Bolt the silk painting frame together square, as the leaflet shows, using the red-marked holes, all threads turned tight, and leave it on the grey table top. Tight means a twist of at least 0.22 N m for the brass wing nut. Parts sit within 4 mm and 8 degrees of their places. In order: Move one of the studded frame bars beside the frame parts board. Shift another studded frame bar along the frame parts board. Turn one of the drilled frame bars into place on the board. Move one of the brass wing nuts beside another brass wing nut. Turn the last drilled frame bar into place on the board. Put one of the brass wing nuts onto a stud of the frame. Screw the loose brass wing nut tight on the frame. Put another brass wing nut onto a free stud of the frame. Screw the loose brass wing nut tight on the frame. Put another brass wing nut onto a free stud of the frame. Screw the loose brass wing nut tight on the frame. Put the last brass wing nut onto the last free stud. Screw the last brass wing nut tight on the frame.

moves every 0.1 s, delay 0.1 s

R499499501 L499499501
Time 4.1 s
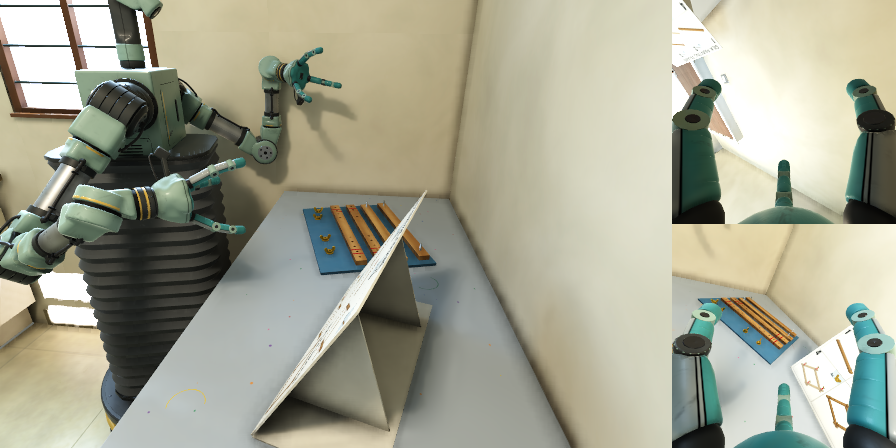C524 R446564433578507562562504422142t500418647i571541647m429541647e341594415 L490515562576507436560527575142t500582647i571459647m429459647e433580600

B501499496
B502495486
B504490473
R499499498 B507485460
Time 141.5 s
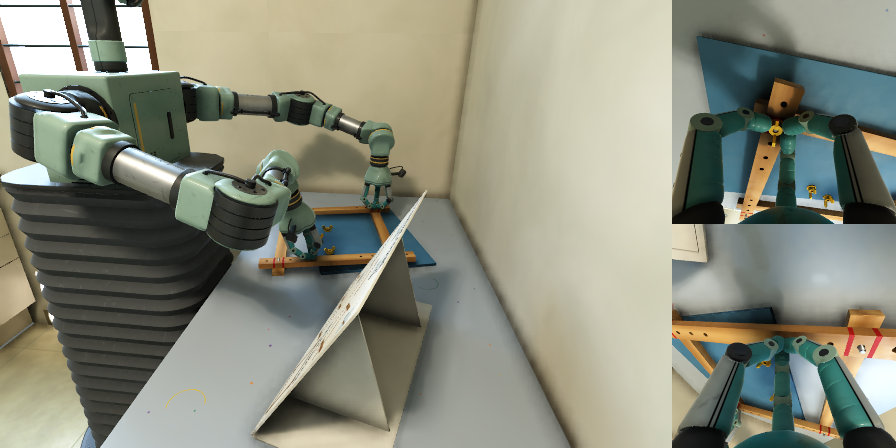C524 R485614458528595513417517554000t500493646i503503645m493501646e464555380 L536616545500600500574500433010t500507632i517486632m489500632e470537562

R499503498 L497500500501535500500t500486489i487517487m522503484
L496500500500535500500i488518487m523502484
L496500501500535500500i487518487
R499502498 L497500501500535500500i487518487m520505485
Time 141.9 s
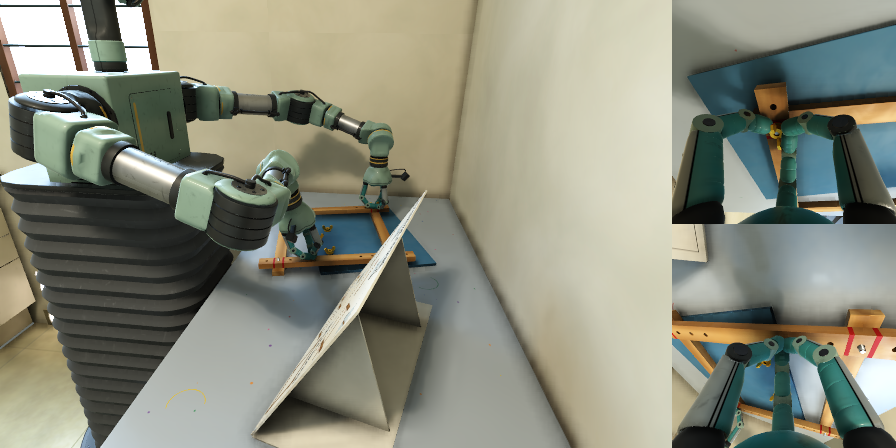C524 R485614458528595514417517554000t500493646i503503645m493501646e464555380 L536617545500600500542500409008t500506631i515486631m490502631e470536562

L497500501501535500500
L499498499500496500500
Lt500486490
hold
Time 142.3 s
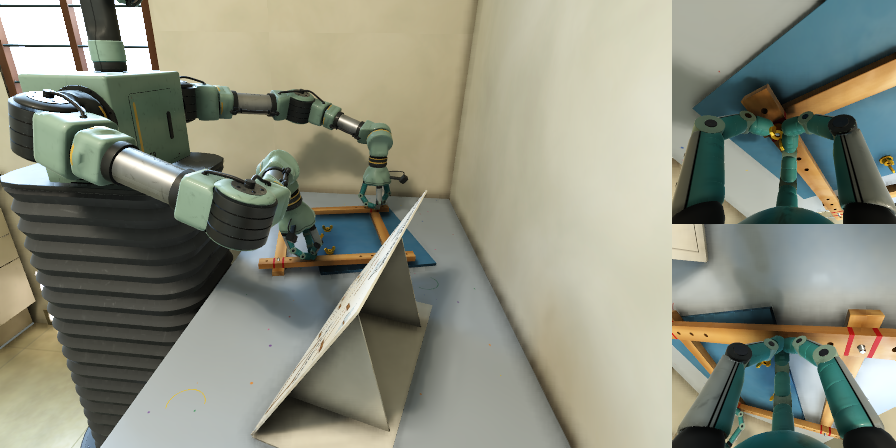C524 R485614458528595514417517554000t500493646i503503645m493501646e464555380 L535617545500600500514500401008t500506631i513486631m491502631e470536562

L499499499
hold
L499499499500501500500t500488491i490516489m518503487
L499499499500509500500t500489492i491515490m517502488
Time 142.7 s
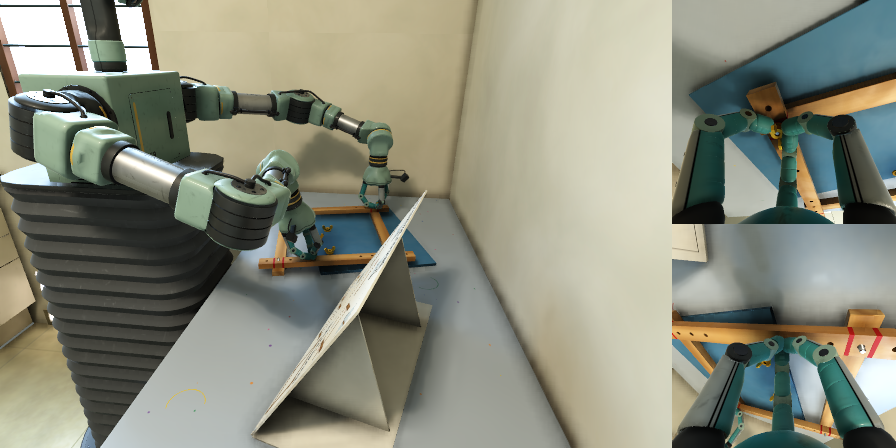C524 R485614458528595513417517554000t500493646i503503645m493501646e464555380 L536617545500600500528500404007t500506632i514487631m490502631e470536562

L498500499501517500500t500488490i489516488m519503486
L498500500501524500500t500486489i487517487m520504484
L498500500501525500500i488517487
L498500500500519500500
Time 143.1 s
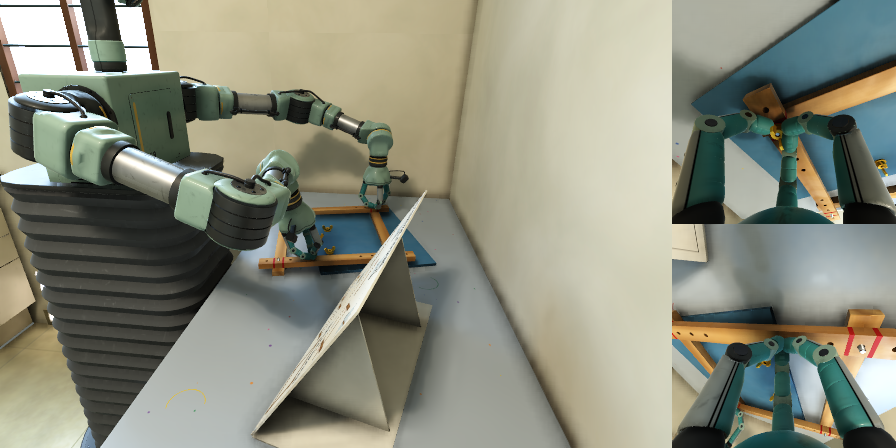C524 R485614458528595513417517554000t500493646i503503645m493501646e464555380 L536617545500600500514500401007t500506632i513486631m491502631e470536562

hold
Rm531485474 Li490519488
L499500501501503500500i491520488m521503485
Lm521502485
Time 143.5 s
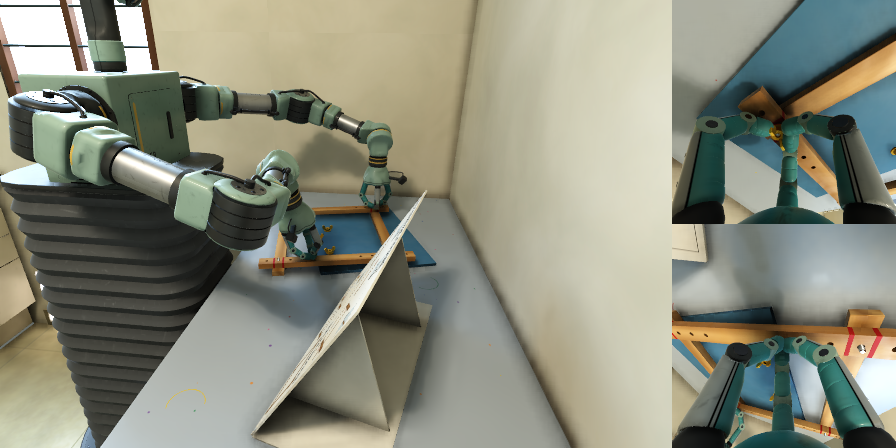C524 R485614458528595514417517554000t500493646i503503645m493501646e464555380 L535617545500600500499500400008t500506631i512485630m490503631e470536562

hold
Li491521488
Lm521501485
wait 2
L500500500500490500500t500493495i494511494m510502493
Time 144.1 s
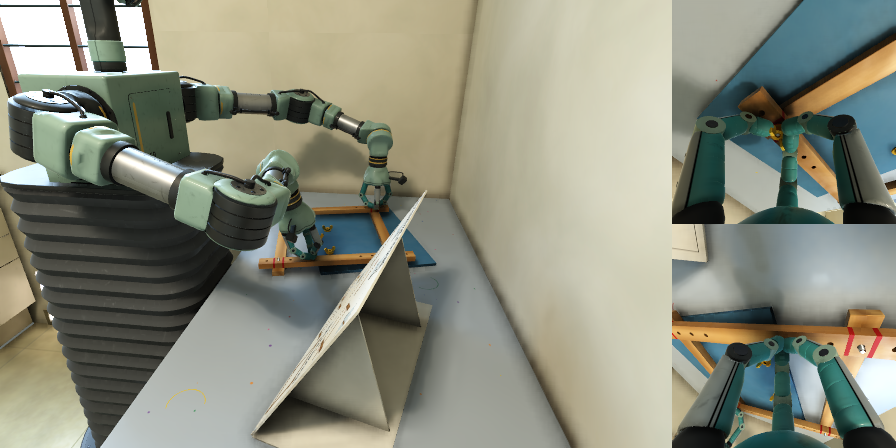C524 R485614458528595514417517554000t500493646i503503645m493501646e464555380 L535617545500600500498500400007t500506631i512485631m490503631e470536562

L501499500500479500500t500501500i499500500m501500500
L501499500500470500500t500502500i501499500m499499500
L501499500500467500500t500503500i502498501m498499500
L499499501500472500500t500503500i504497501m498498500
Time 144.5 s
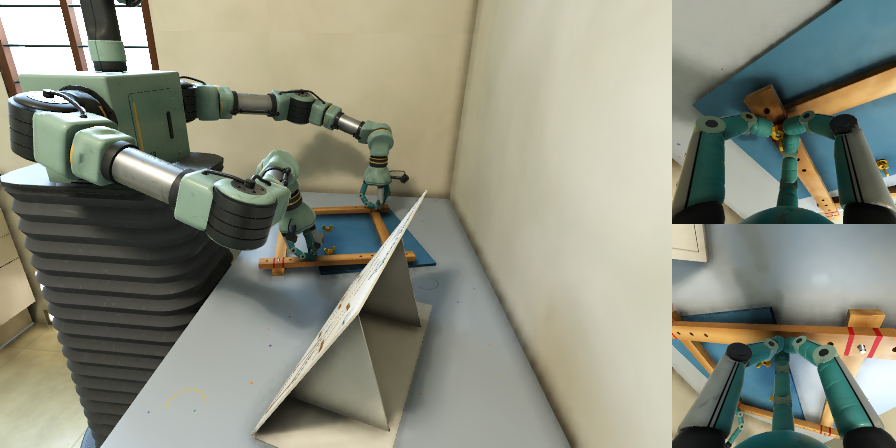C524 R485614458528595513417517554000t500493646i503503645m493501646e464555380 L536617545500600500522500402010t500508632i512485630m488502632e470536562

L498498502500479500500t500510501i509497501m493493500
L497498502500486500500t500518500i516495507m486489501
L497498503501491500500t500522500i520495509m485487501
L497498502501495500500t500518500i517494509m490486501
